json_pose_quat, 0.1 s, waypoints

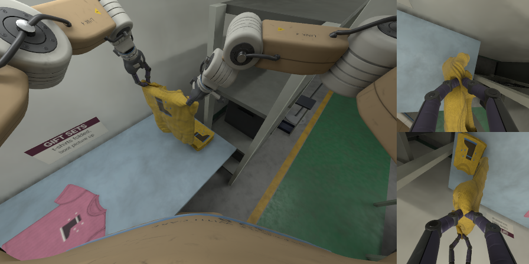R 527 30 476, 53 36 -77, -81 47 -35, 0, tips 0 -6 147, 0 10 148. L 645 236 478, 38 -2 -93, 82 -46 34, 0, tips 0 5 146, 0 -11 148. Base. Head 0 52. Camera 93 0 813, 61 0 -79, 0 -100 0
{"right": {"position": [0.527, 0.030, 0.476], "rotation": [0.341, -0.517, 0.785, 0.004], "gripper": 0.000, "thumb": [0.000, -0.006, 0.147], "index": [0.000, 0.010, 0.148]}, "left": {"position": [0.645, 0.236, 0.478], "rotation": [0.107, 0.840, 0.508, 0.160], "gripper": 0.000, "thumb": [0.000, 0.005, 0.146], "index": [0.000, -0.011, 0.148]}, "base": [0.000, 0.000, 0.000], "head": [0.001, 0.908]}

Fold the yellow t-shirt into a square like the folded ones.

{"right": {"position": [0.527, 0.031, 0.476], "rotation": [0.339, -0.517, 0.786, 0.003], "thumb": [0.000, 0.022, 0.129], "index": [0.000, -0.030, 0.120]}, "left": {"position": [0.646, 0.237, 0.478], "rotation": [0.108, 0.840, 0.507, 0.161], "thumb": [0.000, -0.021, 0.129], "index": [0.000, 0.031, 0.120]}}
